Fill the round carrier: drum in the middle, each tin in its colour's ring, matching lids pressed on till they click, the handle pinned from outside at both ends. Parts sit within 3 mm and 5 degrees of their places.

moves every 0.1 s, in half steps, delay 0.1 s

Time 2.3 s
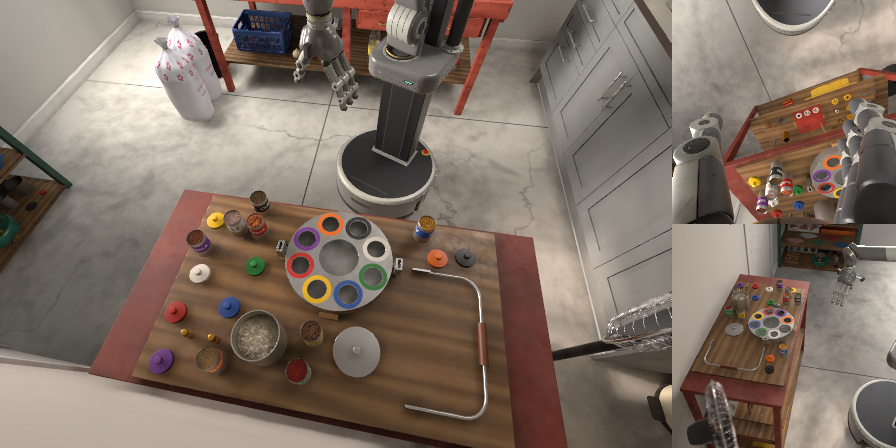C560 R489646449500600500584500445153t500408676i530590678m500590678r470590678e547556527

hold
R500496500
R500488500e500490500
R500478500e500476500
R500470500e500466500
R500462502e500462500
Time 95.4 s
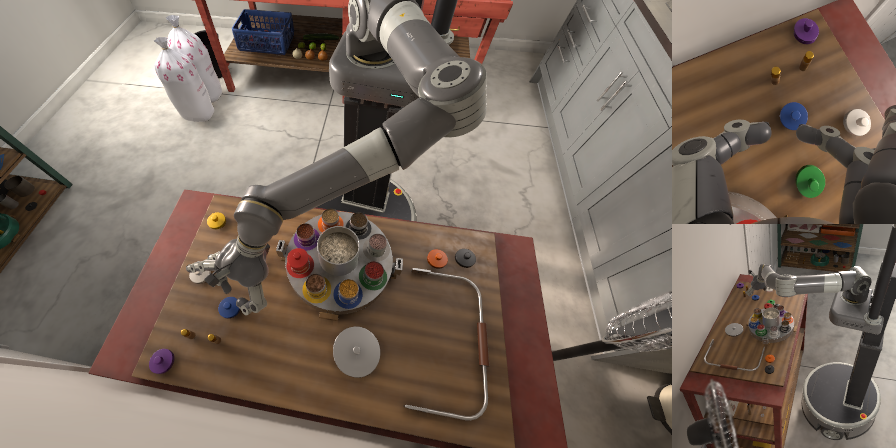C560 R432684299460583462424493564029t500473658i530624658m500525660r470624658e545591359

R415516441490492507500
R415518441490492507500
R415518441488492507500
R417520443488492507500i500502498e408548501
R417522441488492507500e404552509
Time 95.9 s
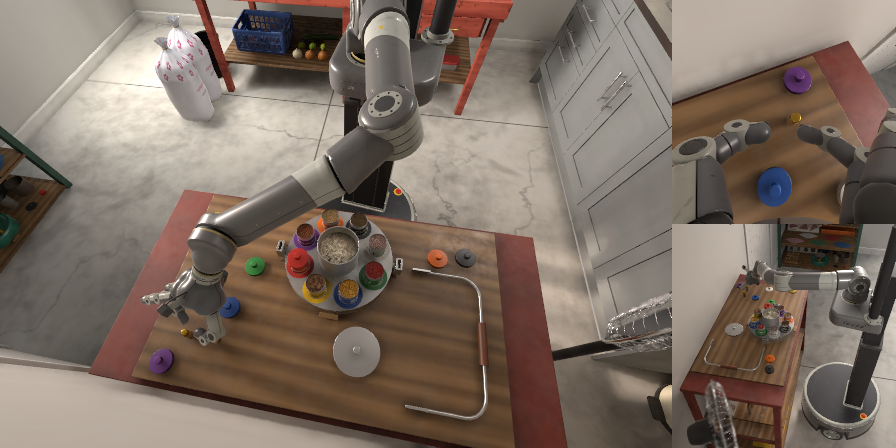C560 R408689282459578453420493559030t500472658i530623659m500526660r470625657e520602357

R419526442488492507500e401554518
R425526446488492507500
R442522457490494505500
R458514468492496504500
R479506483
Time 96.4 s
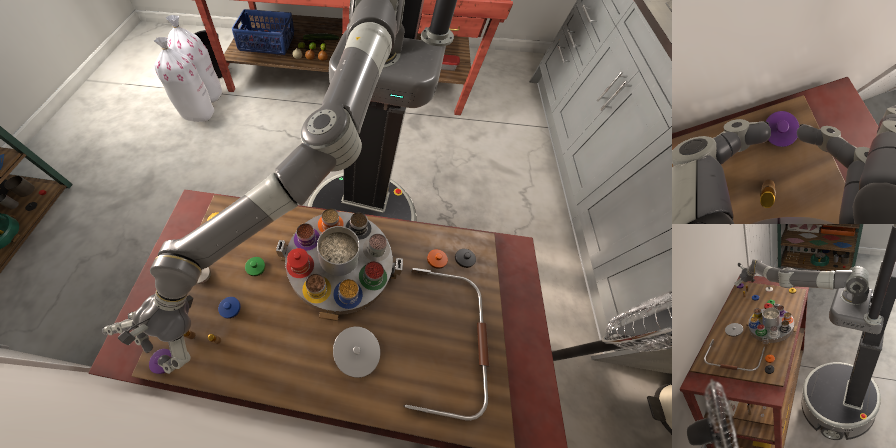C560 R390695269458573445417493555030t500472658i530623659m500526660r470625657e494614363

hold
hold
hold
R500514498t500503500i500502498m500497500
R500528498498500500500t500504499i500501499m500494498r500499501
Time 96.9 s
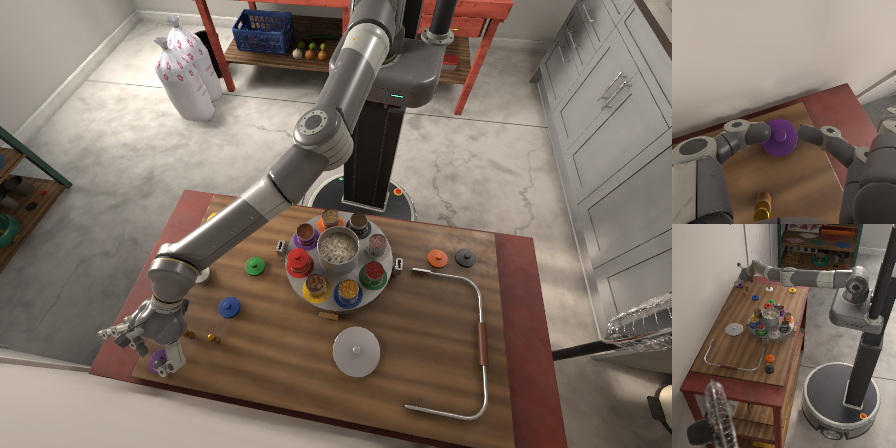C560 R389696269458572444416493555029t500473658i530623659m500525660r470625657e493615364

R500534498t500502500i500502498m500497500r500500499
R500526500t500504498i500501499m500494497r500499501
R500516500t500500501i500503497m500501501r500500499
Ri500504496r500504497
Rt500499501r500503497
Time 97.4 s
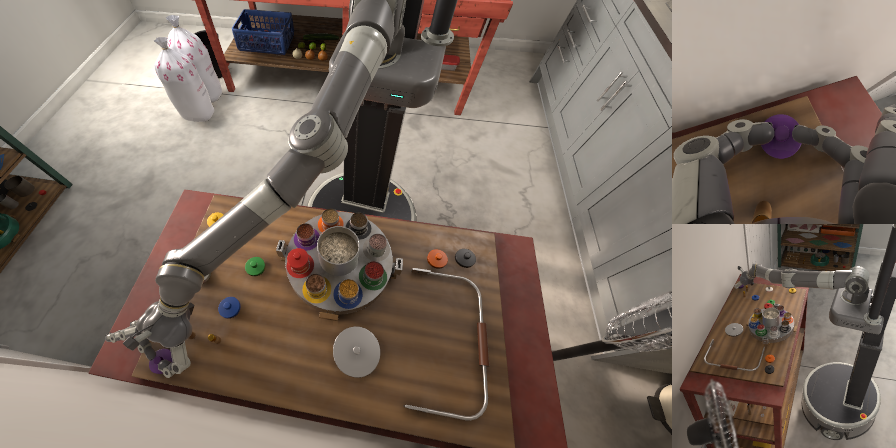C560 R389702268458571444416494555022t500476658i530621660m500521659r470622660e490619366

Rt500503501i500503497m500497501
Rt500505500m500495500r500501499
Rt500505500m500495500
Rt500504500m500495500
R500500502t500499500m500499500
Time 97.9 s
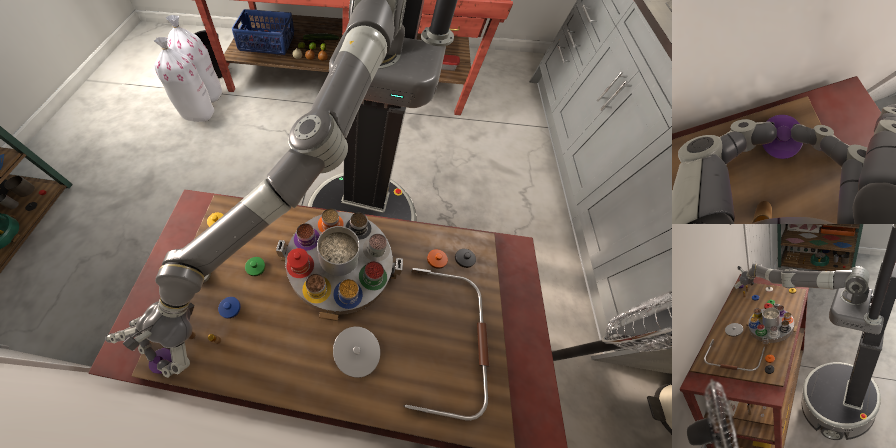C560 R390702268458571444416494555015t500480658i530620661m500517660r470625657e490619366

Rt500504497i500502498m500490495r500496503
Rt500510493i500499501m500482489r500493506
Rt500509494i500494505m500485491r500493506
R500496500t500507497i500492506m500489495r500492506
R502476502i500492506r500492506
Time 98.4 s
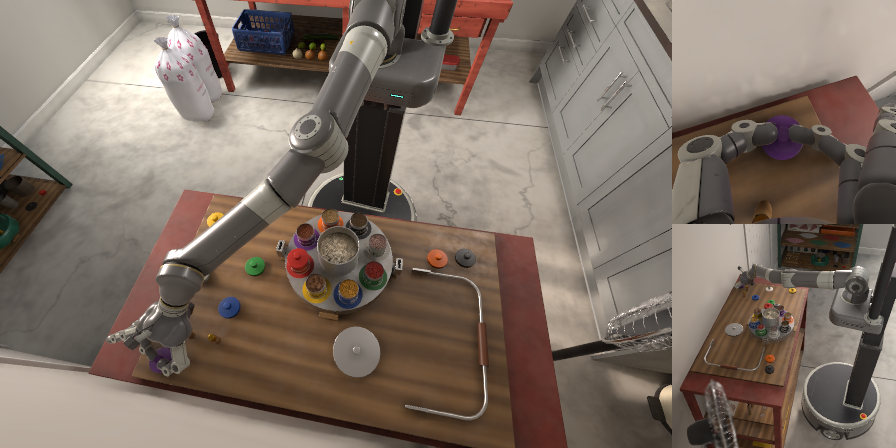C560 R389702269458571444416494555012t500481657i530615665m500515659r470617663e491618365

R506454508500498500500i500494504r500492506
R519440521500492500500t500508496i500495503m500488494r500492505e551454475
R532436538502486498500i500496503m500487493r500492505e565446474
R547442551502482498500t500510495i500495503m500485492r500492505e569440476
R558452561502478498500t500512494m500482490r500492505e569446482
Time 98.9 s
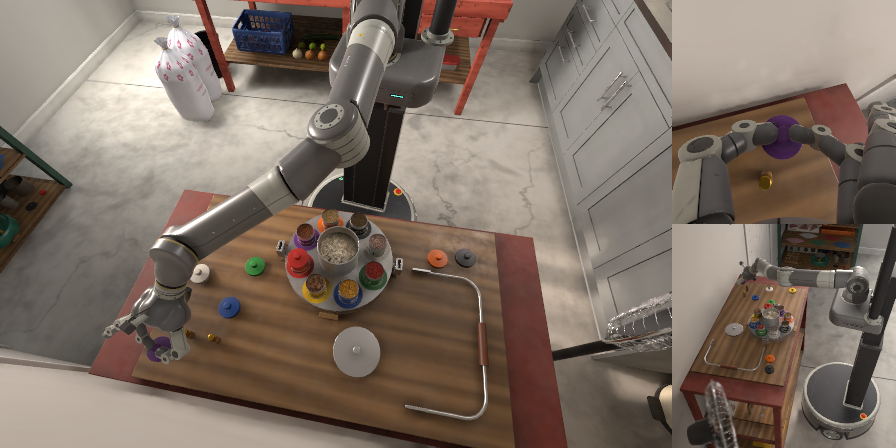C560 R397687276464571440412494546012t500481657i530607671m500515659r470605671e505605359

R566466566502476500500t500513493i500499500m500479488r500492504
R574476570502478500500t500515492i500498501m500477486r500495502
R578486572502478498500i500497502m500476485r500497501
R578490570502478498500t500515491i500495502r500497501e556474499
R578492570502478498500i500497501r500497501e550480499
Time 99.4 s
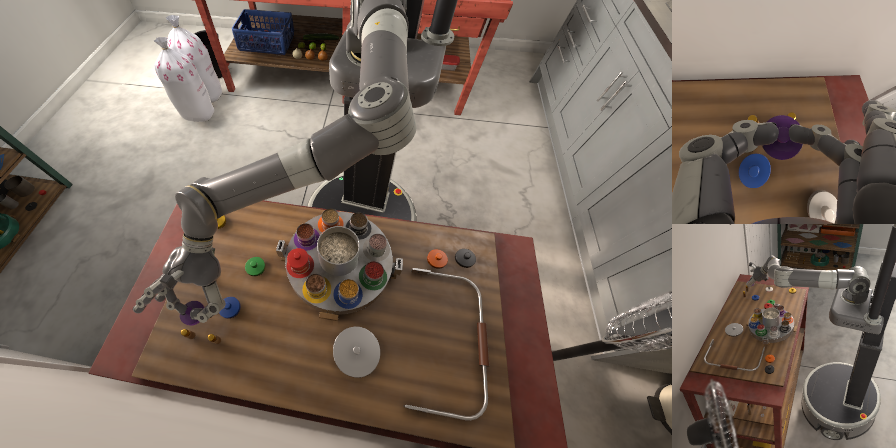C560 R417680296476571434404493527011t500481657i530602674m500515659r470597675e524595357

R580492572502476498500e544474502
R578490572500476498500i500496502e532472502
R578496574502478496500e530476504
R578492570502478498500e526470507
R580494570502476498500e522470507
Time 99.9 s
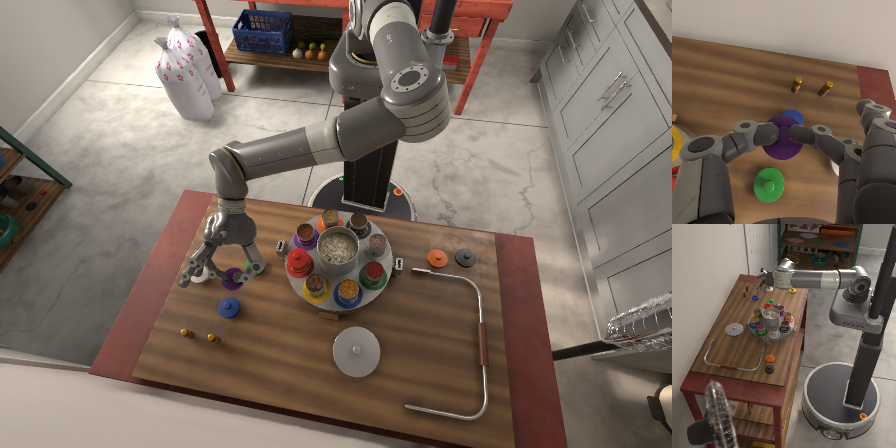C560 R439678316490571431401493507011t500482657i530597676m500515659r470595676e536587358

R578492572502476498500e518472505
R578492572500476496500e512468505
R580496570500476496500e510466505
R580498570502476498500e506466508
R578498568502476498500e500466508
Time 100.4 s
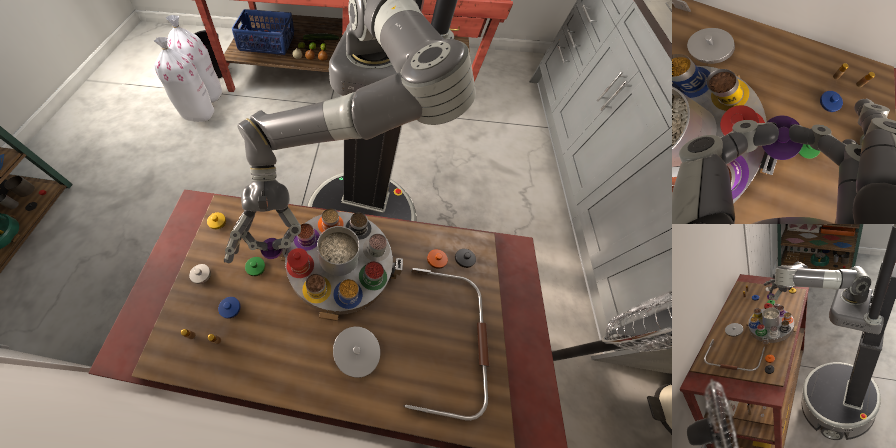C560 R462675335504571430401492486011t500482657i530596676m500515659r470595676e542579360

R578504566502478496500e500470506
R565508556500482496500e496478502
R548512541500484498500e488488501
R527510524
R510504507
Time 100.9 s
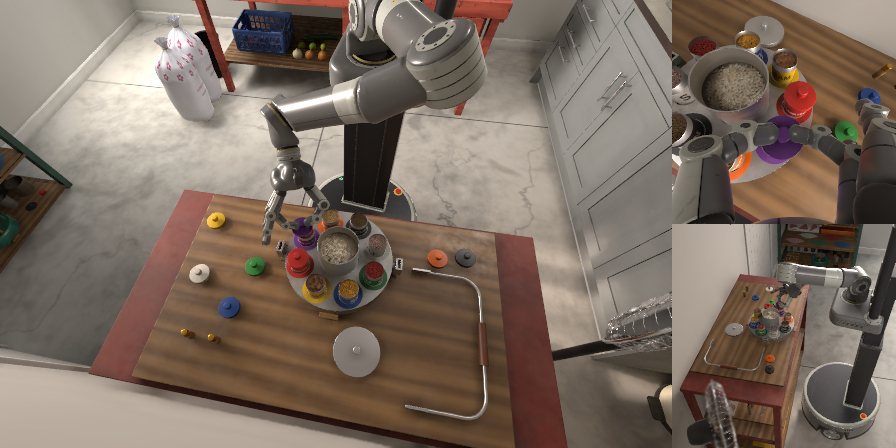C560 R477677349514571431404493472011t500482657i530596676m500515659r470595676e543574361

R502502502502498498500t500513493i500498500m500478487r500499501
Rt500509496i500497501m500483491r500497502
Rt500506497i500496502m500488494r500495502
R500508498i500498501m500489495r500498501
R500518496t500506497i500499500
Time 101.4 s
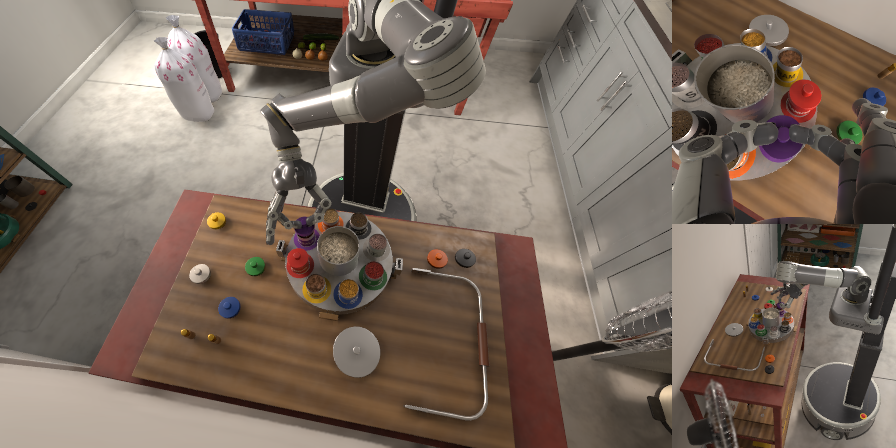C560 R478678349516572432404494471012t500481657i530593678m500515659r470591678e542574361

R498522496i500501499r500503499
R498518498
R500520502
R500526502
R500530500
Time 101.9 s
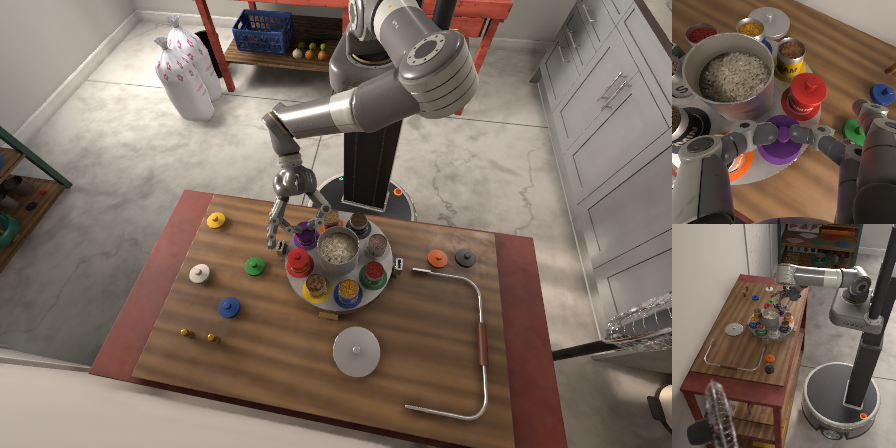C560 R477683348516571432404494471012t500481657i530593677m500515659r470593677e540579360

R500538500t500508496i500501500m500486493r500501499
R500542502t500510497m500484492
Rt500511497m500481491
Rt500512497m500479490
Rt500514496m500477488
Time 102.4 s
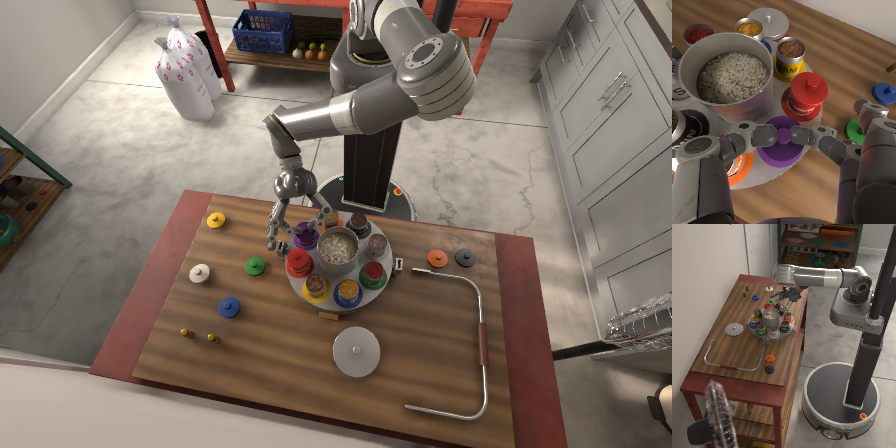C560 R478684348516571432404495472011t500481653i530594677m500515657r470594676e540579360

R498538504
R498532504t500507498m500488495
R498520504t500499500m500499500e500520498
R498510504t500498500m500501500
R500498504t500501500m500500501
